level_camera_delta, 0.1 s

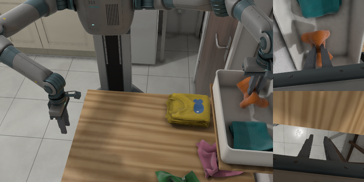R -335 1048 741, -1 99 -10, -9 -10 -99, 36. L 437 785 717, 7 99 11, -99 6 9, 14. Base. Camera 1184, -1 74 68, 100 1 0

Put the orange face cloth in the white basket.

R500500500500500500500 L499528501503499504494 B500500500
